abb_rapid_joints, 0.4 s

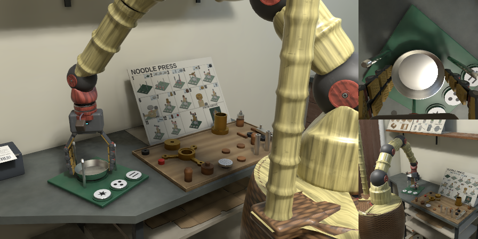R joints -36 41 26 71 0 43 55, 575 396 842, -3 -2 -100, -33 -95 2, 102. Torso joints 261. Base. Camera -429 566 1372, 85 -39 -35, -41 -91 1
MoveAbsJ [-35.9,41.5,26.3,70.7,0.2,42.9,54.8], vmax, fine, tool0;
g_MoveTo 102.1;
Set_torso [261.2];
Set_base [0.0,0.0,0.0];

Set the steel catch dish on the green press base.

MoveAbsJ [-36.0,42.4,26.2,70.0,-0.1,43.1,55.1], vmax, fine, tool0;
g_MoveTo 92.8;
